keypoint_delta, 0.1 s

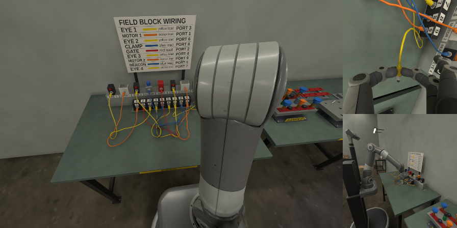R 253 552 572, -6 90 44, -24 -44 86, 5, tips 0 -17 157, 30 95 176, 0 12 159, -30 94 177. Base. Head -8 47. Camera 682, 0 73 68, 100 0 0

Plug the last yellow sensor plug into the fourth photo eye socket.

R511501511481494510479497499t500512493i500501500m500480487r500500500 B500500500
